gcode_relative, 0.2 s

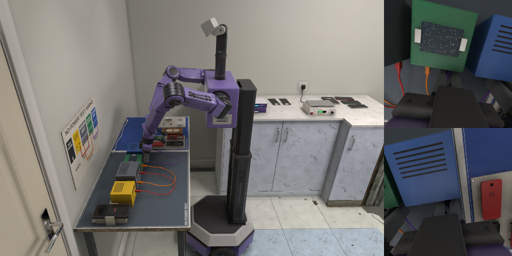R 479 95 48, 17 0 -98, 0 -100 0, 14. L 480 215 49, 17 0 -99, 0 -100 0, 14. Base. Camera 231 1545 944, -1 -89 -46, -100 2 0

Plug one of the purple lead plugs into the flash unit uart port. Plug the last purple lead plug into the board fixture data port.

T1 G91 G1 X0.0 Y0.0 Z0.0 A0.0 B0.0 C0.0 S0.0
T2 G91 G1 X0.0 Y0.0 Z0.0 A0.0 B0.0 C0.0 S0.1
